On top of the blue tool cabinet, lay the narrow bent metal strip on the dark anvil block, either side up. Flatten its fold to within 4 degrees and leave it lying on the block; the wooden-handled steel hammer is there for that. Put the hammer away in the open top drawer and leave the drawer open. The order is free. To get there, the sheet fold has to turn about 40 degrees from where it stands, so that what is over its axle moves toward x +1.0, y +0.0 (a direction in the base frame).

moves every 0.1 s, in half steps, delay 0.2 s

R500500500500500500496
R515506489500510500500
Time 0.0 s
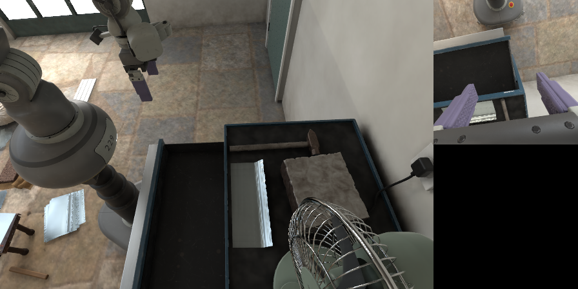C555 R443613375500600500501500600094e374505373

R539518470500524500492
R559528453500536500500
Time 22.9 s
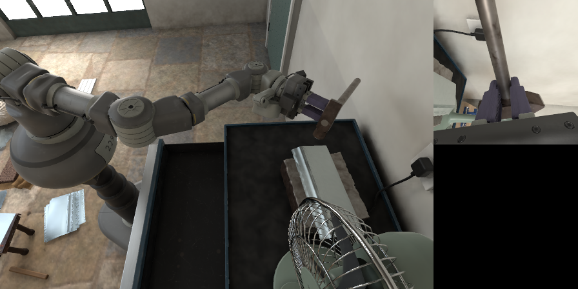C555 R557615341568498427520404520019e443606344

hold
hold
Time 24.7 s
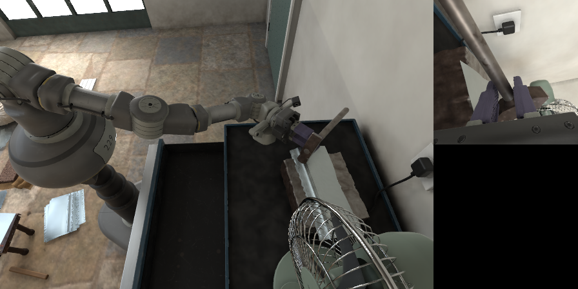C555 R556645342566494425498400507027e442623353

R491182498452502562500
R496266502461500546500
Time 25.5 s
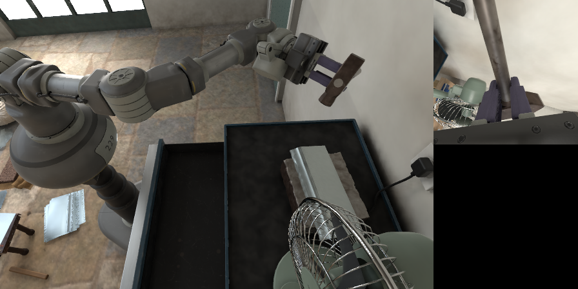C555 R556589342566500425538414533019e444590343

R498756506537498435500e498672530
R498800509544498430500e491694548
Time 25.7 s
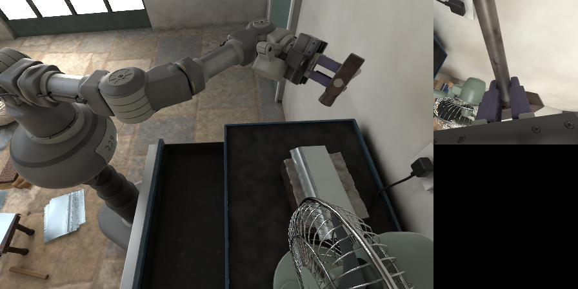C555 R555589341566499425537413533019e444592343

R496744507536496446500
R490680505531496461500
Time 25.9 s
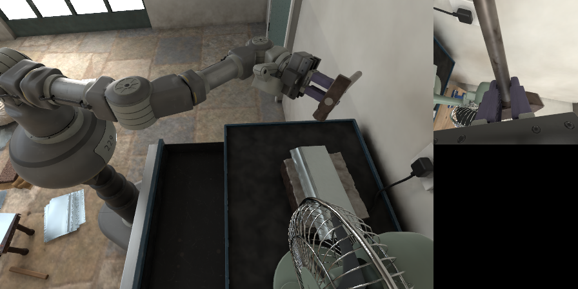C555 R556615342565495424516403520019e443612347

R493662502529496467500
R499652502529496469500
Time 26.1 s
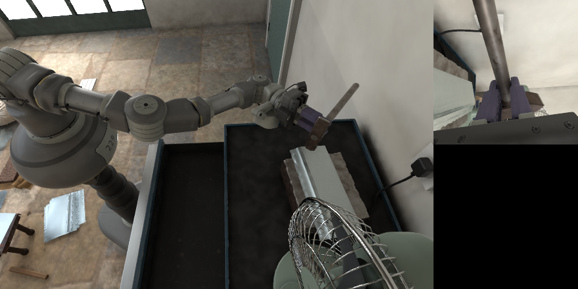C555 R555635342565493424500400510019e443621353

R496590502519498490500
R497508500505502512500
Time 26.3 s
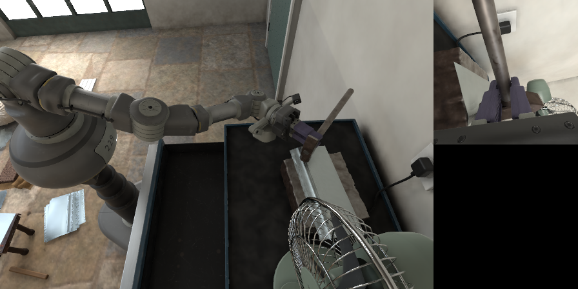C555 R556645342565489425488401505026e442626361

R510508495500500500500
hold
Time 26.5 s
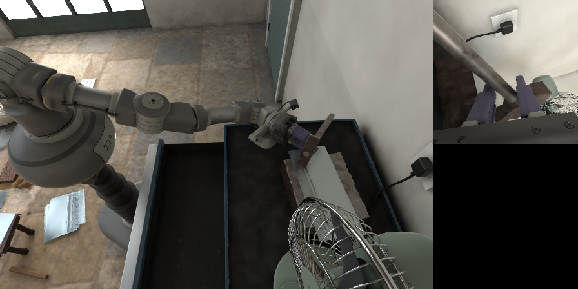C555 R555649343566488426485401503034e442627361

hold
hold
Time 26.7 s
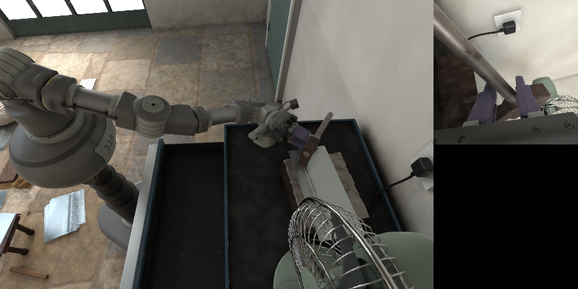C555 R556648342565487426487401506030e442627362

R503514500
R503514500510500501500
